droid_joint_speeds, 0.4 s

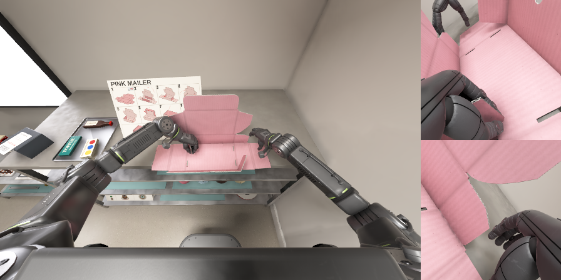R joints 20 46 -35 107 26 -46 22, 549 -222 904, 28 0 -96, 90 35 26, 66, tips 12 -1 104, 18 79 105, 4 78 105, -10 79 102, -23 78 90. L joints 47 32 -58 79 86 -66 -48, 507 91 874, -11 -2 -99, -15 99 0, 0, tips 12 -32 103, 17 -43 104, 4 -41 103, -10 -42 101, -23 -44 91. Torso joints 788. Base. Head 0 52. Camera 124 0 1452, 62 0 -78, 0 -100 0

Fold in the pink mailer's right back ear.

[-0.05, 0.13, -0.11, 0.25, 0.10, 0.02, -0.17, 0.17, 0.000, 0.000, 0.000, 0.000, 0.000, 0.000, 0.000, 0.000, 0.000, 0.000, 0.000, 0.000, 0.000, 0.000, 0.000, 0.00, 0.00, 0.00, 0.00, 0.00, 0.00, 0.00, 1.00, 0.000, 0.000, 0.000, 0.000, 0.000, 0.000, 0.000, 0.000, 0.000, 0.000, 0.000, 0.000, 0.000, 0.000, 0.000, 0.000, 0.000, 0.000, 0.000, 0.00, 0.00]
